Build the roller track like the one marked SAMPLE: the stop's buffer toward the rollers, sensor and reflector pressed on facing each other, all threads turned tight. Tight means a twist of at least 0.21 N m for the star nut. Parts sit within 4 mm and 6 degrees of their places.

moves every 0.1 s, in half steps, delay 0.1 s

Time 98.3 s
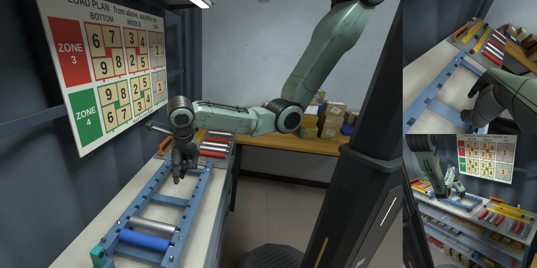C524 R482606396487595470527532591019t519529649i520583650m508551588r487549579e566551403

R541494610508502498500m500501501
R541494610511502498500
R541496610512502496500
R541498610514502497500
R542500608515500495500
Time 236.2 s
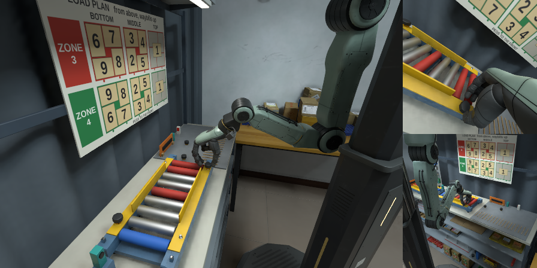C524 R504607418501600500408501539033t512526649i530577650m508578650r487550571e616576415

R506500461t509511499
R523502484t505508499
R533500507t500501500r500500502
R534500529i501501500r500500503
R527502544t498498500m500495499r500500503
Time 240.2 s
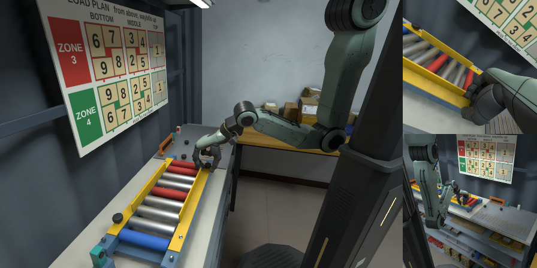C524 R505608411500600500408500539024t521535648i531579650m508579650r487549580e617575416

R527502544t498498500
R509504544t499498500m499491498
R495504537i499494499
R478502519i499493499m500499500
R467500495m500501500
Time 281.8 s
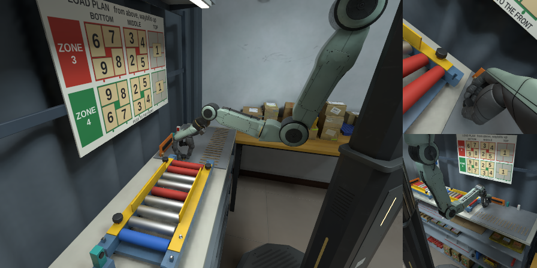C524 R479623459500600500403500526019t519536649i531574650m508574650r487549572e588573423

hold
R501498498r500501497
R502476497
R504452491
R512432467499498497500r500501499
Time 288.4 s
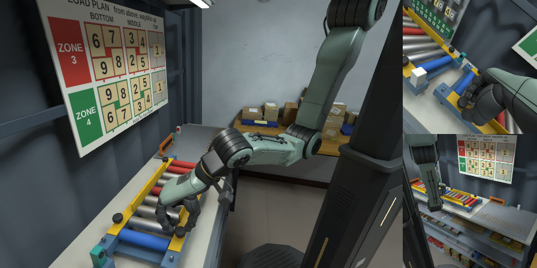C524 R484608342500600500401500511026t518531649i531576649m508577650r487552567e581570394

R506500454t508506500r500498506
R517500463t510511499
R525500490t505508499
R532500516t500502500r500500502
R525500538t498499500r500500503
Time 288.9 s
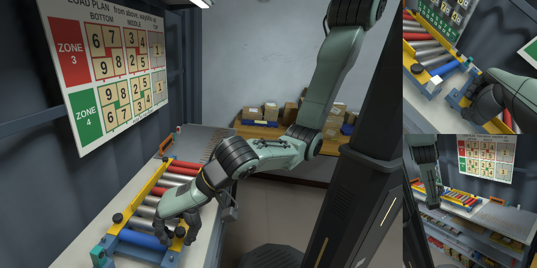C524 R486608333500600500401500511024t521535648i531578650m508579650r487549574e581569390

R513502549t498498500m499494499
R497504546m499490498
R484506535m500493498
R475504512i498493498m500499499
R471500486i499497499m500501500
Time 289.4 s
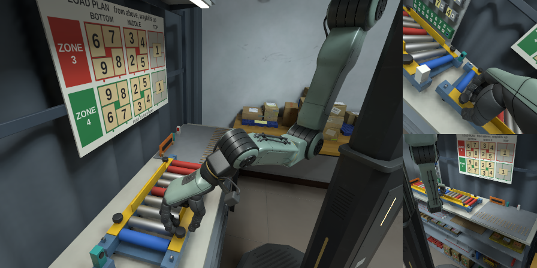C524 R487608343500600500401500511026t520534648i532580650m508577650r487549577e584571396

R478500464i499500500m500502501r500500501
R490498453i500501501r500500502
R506500454t508505500
R517502463t510510500
R525502490t505508499
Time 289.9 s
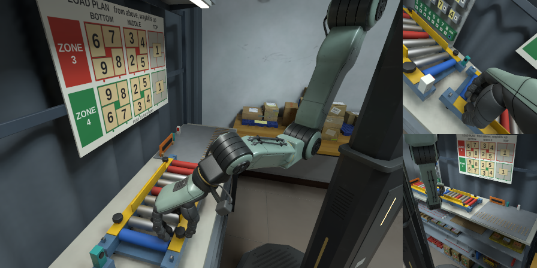C524 R484608335500600500401500511031t517528649i531579650m508578650r487549579e579568390

R531498515t500502500
R524498537t498499500
R513502549
R498504547m499490497
R484504535
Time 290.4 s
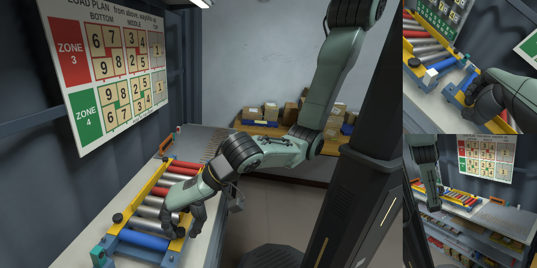C524 R489607339499600499401499511030t520534649i532584651m508582651r487549579e584571394

R474504511i498492498m500499499
R471500486i499497499m500501500
R480500465i500500499
R490498453i501501501m500501501
R506500454t508505500
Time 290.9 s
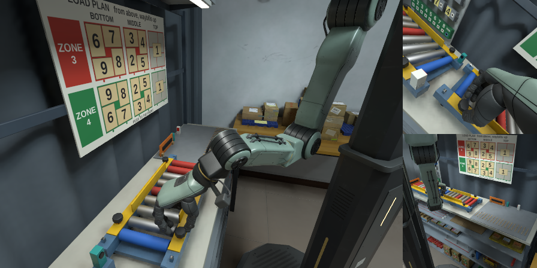C524 R484608342500600500401500511028t515531649i530577649m508578649r487549579e580569393

R517500463t510510499
R525500490t506508499
R531500515t500502500
R524500537t498499500
R513502549m500494498
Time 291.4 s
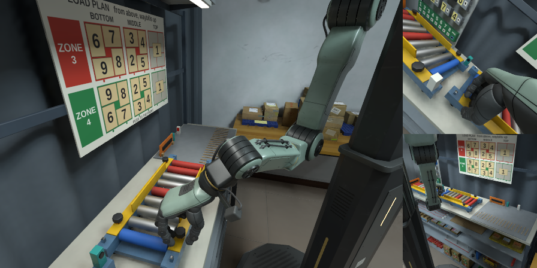C524 R488608334499600500401500511027t521535648i531578650m508584652r487549579e582570391

R498504547m500490497
R484506535i498494498
R474504511i497493498m500499500
R471500486m500502500
R480500465i500499500
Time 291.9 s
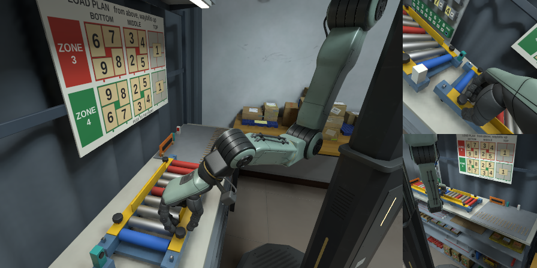C524 R487608344500600500401500511025t520534648i531579650m508577649r487549579e583571395

R490498453i501501500m500501500
R504500453t508505500
R517500463t510510499
R525502490t506508499
R531500515t500501500
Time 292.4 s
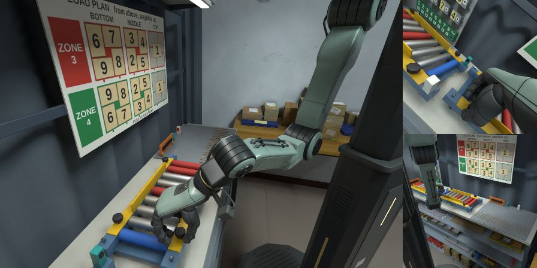C524 R485608334500600500401500511027t520533649i531579650m508579649r487549579e579568390

R524498537
R513502549
R498504547t499499500m499490497
R484504535i498494499m499494498
R474504511i498492499m500499500
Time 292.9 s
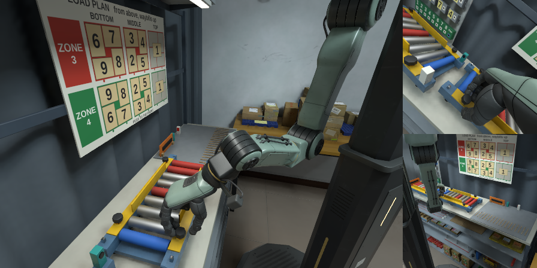C524 R488608342499600500401500511028t520534648i532584651m508579650r487549579e585571395

R471500486i499497500m500501501
R480500465i500500501
R490498453i500501500
R504500453t507505500
R517500463t509510500
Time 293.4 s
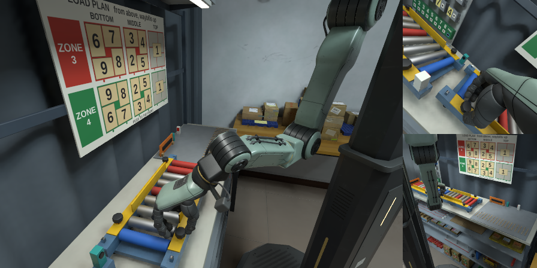C524 R484608339501600500401501511032t512527649i530578650m508578650r487549579e579569391

R526500489t505508499
R531500515t501502500
R524500537t499499500
R515502550t498498500
R498504547m499490497
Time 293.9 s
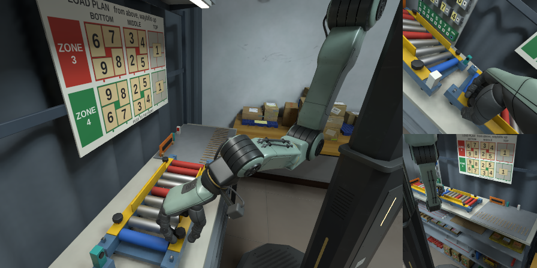C524 R489608337499600500401499511029t521535649i530579650m509587652r487549579e583570393

R483504537m499493498
R475504512i499492499m500499500
R472500489i500497499m500501500
R480500487i501500500m500502500
Ri500501500
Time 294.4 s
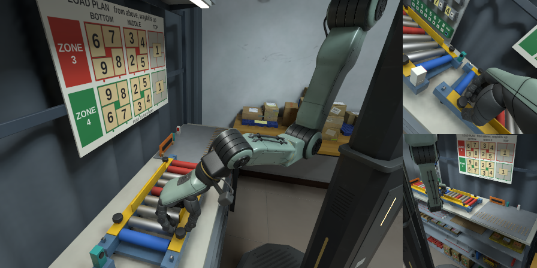C524 R484609342500600500401500511025t519533649i530577650m508577650r487549579e582570394

Rt504504500
Rt504505499i500501500
R498500496t505506499
R495500475t505507499
R495500456
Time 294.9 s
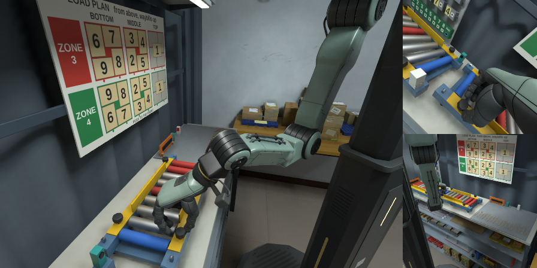C524 R484608342500600500401500511030t517530649i531579650m508579649r487549579e581570394

R506498451t510509499
R515500462t511513499
R524502489t506510499
R532500516t499499500
R525498538t496496500
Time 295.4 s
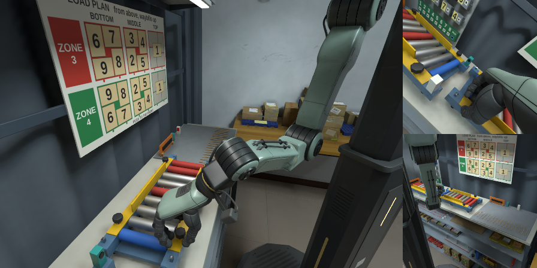C524 R486609333500600500401500511021t524538648i531579650m508579649r487549579e581569390

R513500549t496495501m500494499
R497502546m500490498
R484504535i498493499m500494498
R474502511i498492499m500499500
R471500486i499497500
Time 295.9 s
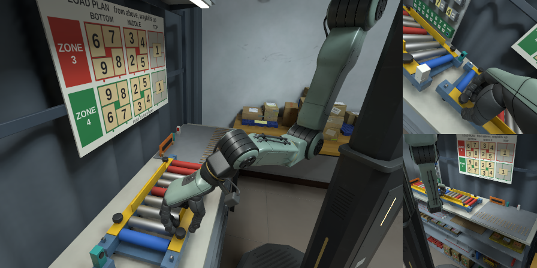C524 R487608343500600500401500511026t520533649i531580650m508577649r487549579e584571396

R478500464i500501500m500502501
R490500453i500501500m500501500
R506500454t507506499
R517500463t510510499
R525500490t505508499
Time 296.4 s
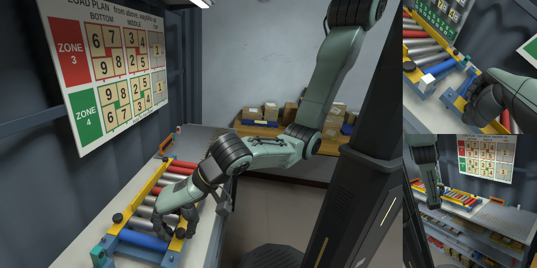C524 R484608335500600500401500511031t517529649i530578650m508579650r487549579e579568390

R531500515t500501500
R524500537
R513502549t498498500
R498504547m499490497
R484504535
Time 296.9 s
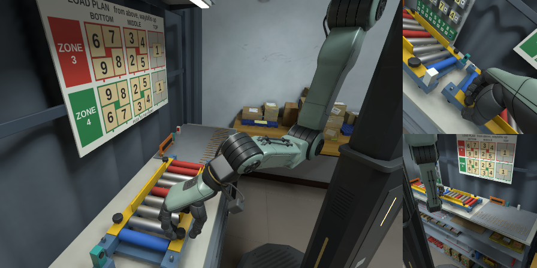C524 R489608339499600499401499511030t520534648i532584651m509583651r487549579e584571394

R475502512i499493499m500499500
R471500486
R478500464i500499500m500502501
R490498453i500501500
R506500454t508505500
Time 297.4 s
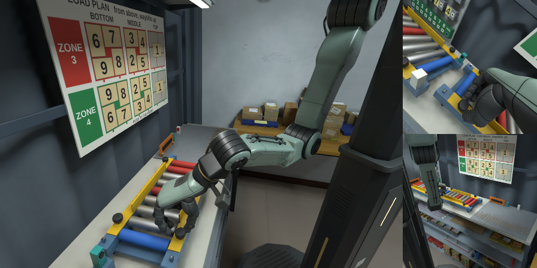C524 R483608340501600500401501511030t513529649i531577650m508578650r487549579e580569393

R517500463t510510500
R525500490t506508499
R531500515t500502500
R524500537t498499500
R514502552m499494498
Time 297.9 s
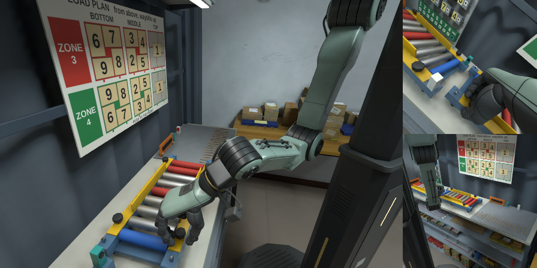C524 R487608334500600500401500511025t522535648i531578650m509581651r487549579e582570391

R497504548m499490497
R484504540i498495499m499491497
R475502512i498492499m500499500
R471500486i499497500
R478500464i500499500m500502501
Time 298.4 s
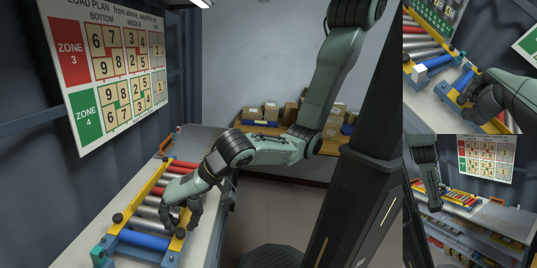C524 R486608343500600500401500511024t520534649i530578650m508577649r487549579e583571395

R490498453i501501500
R506498454t508504500m500501500
R518498457t515507500i500501500
R525500483t511509499
R530502512t502502500
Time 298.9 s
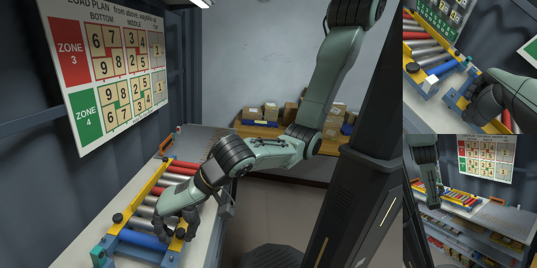C524 R485608334500600500401500511027t519532649i531578650m508579650r487549579e580568390

R523500539t498499500
R514502555m499495499
R499504549t498499500m499490498
R484504540m500492498
R475502512i498492498m500499499
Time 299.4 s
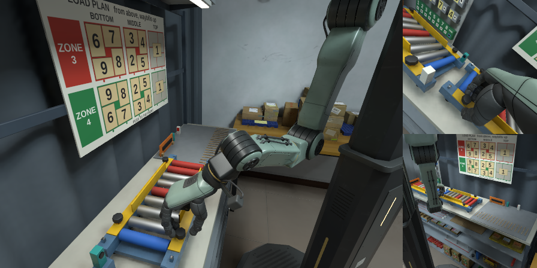C524 R488608341500600500401500511029t520534648i532585651m508579650r487549579e585571395

R469500485m500501500
R477500466i500499500
R492498454500498500500i500501501
R511498457499486502500t508505500
R523498465499474502500t514507500
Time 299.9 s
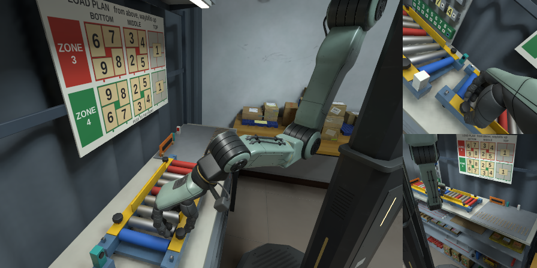C524 R483608339501600501401501511031t508528648i530578650m508578650r487549579e579569392

R518500488499468502500t510509499
R510500507499466502500t502502500
R505500515498466499500t498499500
R502500516498466499500
R500500514500466500500t498499500
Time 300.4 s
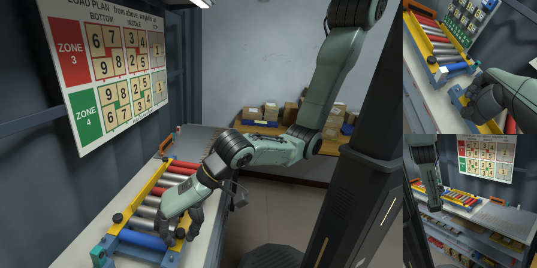C524 R487608335500600500402500481025t522535648i530578650m508579650r487549579e583571396

R498500513500466500500
R496500509500466500500
R497500508500466500500
R498500503498466499500
R499500502498470499500
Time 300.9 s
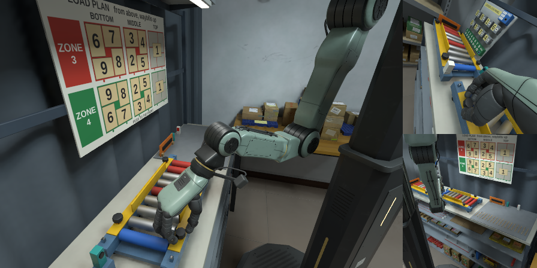C524 R487608338500600500412500453026t520534648i530578650m508579650r487549579e583571400

R500500500500482500500
hold
hold
Rt500501500i500497499m500498500
R498500499500502500500t500504500i500494499m500495500
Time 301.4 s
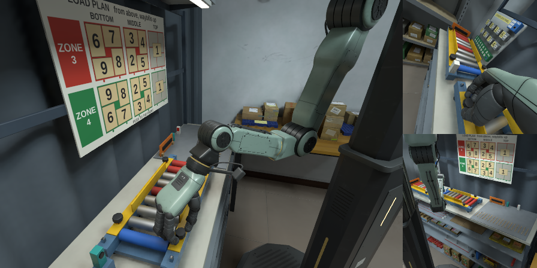C524 R486608339500600500421500438026t520534648i530578650m508579650r487549579e581571400

R498500499500514500500i500494500
R500500500500530500500t499499500i500501500m500495500
R501500498500536500500t500501500i500499500m500499500
R501500498500536500500t502513497i499493498m500495498r500500499
R500500500500536500500t503525492i498487496m499489495r500500496
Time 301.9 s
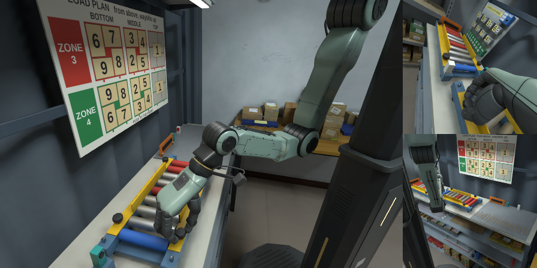C524 R486608338500600500412500453022t519534649i531576650m508574650r487549579e583571399

R501500498500536500500t505533487i498484494m499485492
R500498500502536501500t505527491i498487496m499487494r500500497
R500498500502536501500t507528490i498487495m499486493r500500497
R498498499500536500500t508531489i497486495m499484493r500500497
R498498499500536500500t509531488r500501497
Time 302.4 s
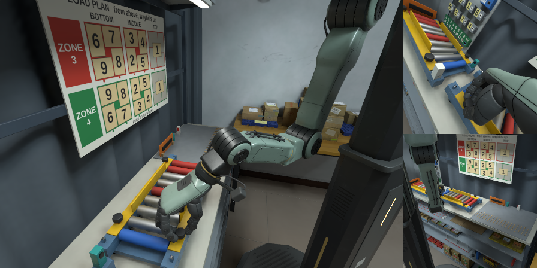C524 R486608338500600500401500486017t516537648i531572650m508574650r487549574e584571396

R500498500500536500500t511531488r500501497
R500498500500536500500r500501497
R498498499500536500500
R498498499501538498500t513531489i497486495r500501497
R497498501501538498500
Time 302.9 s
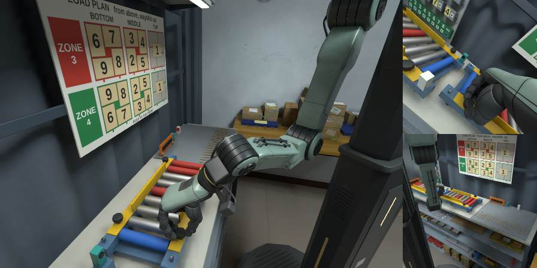C524 R486608338500600499401500516016t514538648i531572649m508574650r487550570e581569391

R497498501500538500500t516531488r500501498
R499498502502538501500
R499498502501536498500
R499498502501538498500t519532488m499484492
R499498502500538500500
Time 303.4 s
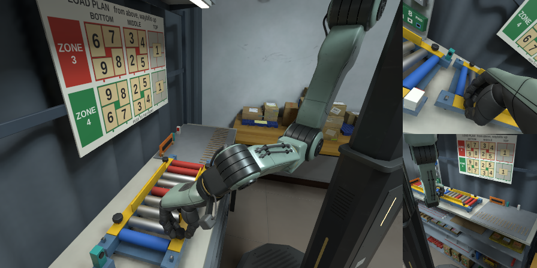C524 R486608338500600500414500551015t511538647i531570649m508574650r487551567e576566384

R499498502500538500500t521532487m499483492
R499498502501536498500
R501498503501524498500t522532487
hold
Rt523532487
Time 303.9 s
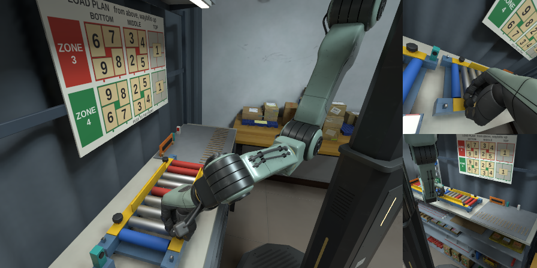C524 R486608338500600500433500574015t511538647i532570649m507575650r487551567e571561378

hold
Rt517524492i497491496m500487494
Rt507508498i499497499m500495498
R499500504498504499500t500499500i500501500m500500501
Rm500501500
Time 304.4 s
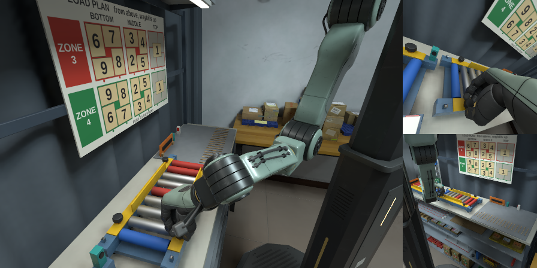C524 R486608338500600500433500574016t511537647i532570649m507575650r487551567e571561378

Rt501500500i500501500
R500500500i500501500
R500496500t501499500i500503500m500503500
R500482500t503495500i500508500m500507500r500499504
R501464503t507491500i499512500m501509500r500498506
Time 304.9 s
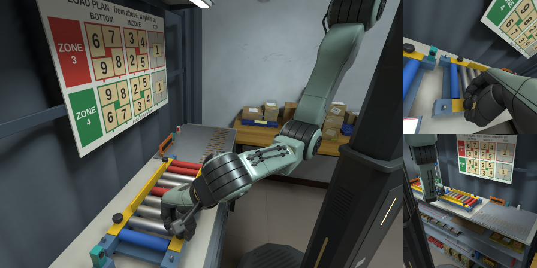C524 R486608338500600499434501575021t511534648i532573649m507577650r487551567e571561378

R499442516502496501500t507493501i499509501m501506500r500499507
R496428536502494501500t504497501r500499507
R490440570501490503500t502500501r500499506
R487462601501488506500r500499504
R484480616500488507500t501501500
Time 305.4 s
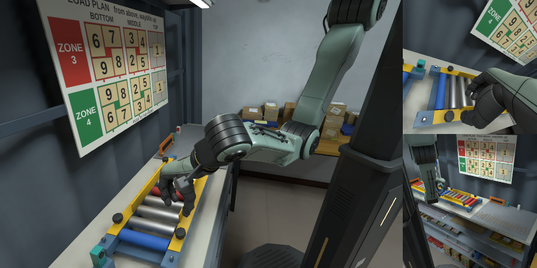C524 R485593346499600500431499572039t518527649i531584650m508585650r487549577e571563382

R485490619499490509500r500500501
R486496617501490510500
R484498616501490510500
R481500617499492509500
R482502619498492511500
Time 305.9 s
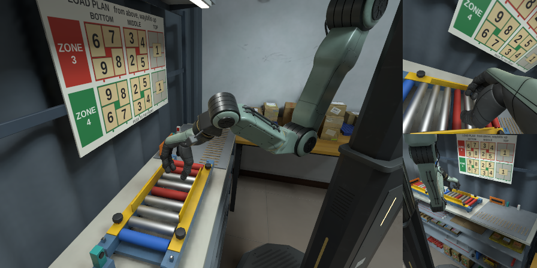C524 R480590379491600498424494564038t519528649i531584650m508585650r487549579e581571400

R481504617498492511500
R481506617498492511500
R480506616498490511500
R479508617496490509500
R477510616495490508500
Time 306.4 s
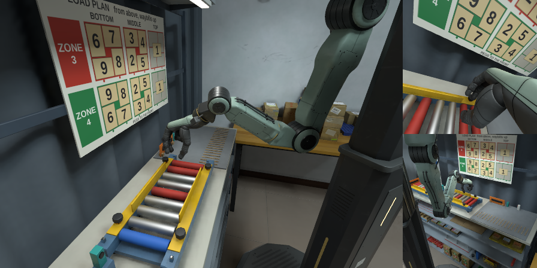C524 R475591414482598494418489557038t519528649i531584650m508585650r487549579e590574412

R476512618495490508500
R474512617496490507500
R472514616494490506500
R470516616492488505500
R468518615493486503500
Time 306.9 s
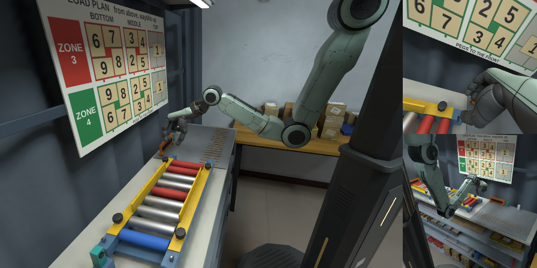C524 R468595446478596485413487548038t519528649i531584650m508585650r487549579e588574420

R465520616493484500500
R463522612492484497500
R464524596493484496500
R464526577493484493500
R467526562494484491500
